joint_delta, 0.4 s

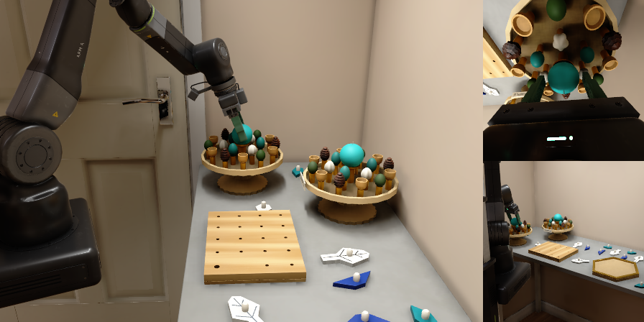R joints -29 39 90 -24 41 66, 598 159 160, 32 -13 -94, 36 93 0, 69. Torso joints 469. Base. Camera 149 -915 559, 35 85 -39, 92 -39 -1

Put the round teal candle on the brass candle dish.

R478424487529589477500 B500500500
